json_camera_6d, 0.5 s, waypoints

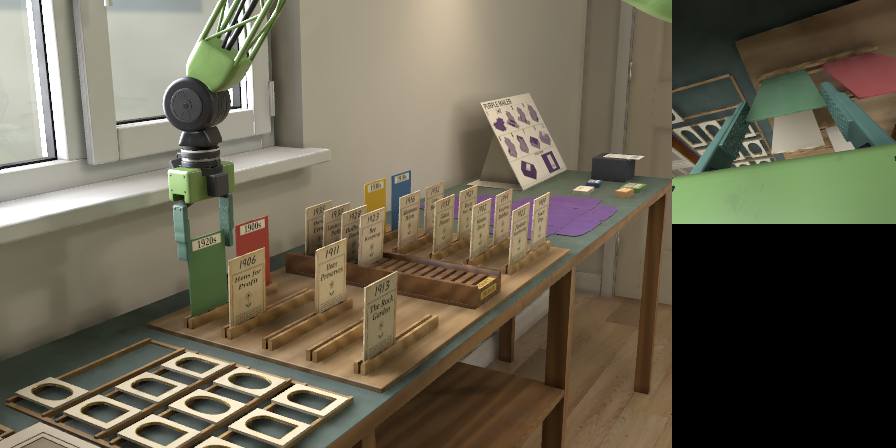R -219 38 1316, 2 97 24, 56 -21 80, 92. Camera 489, -2 -97 -24
{"arm": {"position": [-0.219, 0.038, 1.316], "rotation": [-0.829, -0.121, 0.545, 0.558, -0.211, 0.802], "gripper": 0.092}}

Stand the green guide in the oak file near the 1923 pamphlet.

{"arm": {"position": [-0.220, 0.012, 1.309], "rotation": [-0.830, -0.121, 0.545, 0.558, -0.210, 0.803], "gripper": 0.087}}
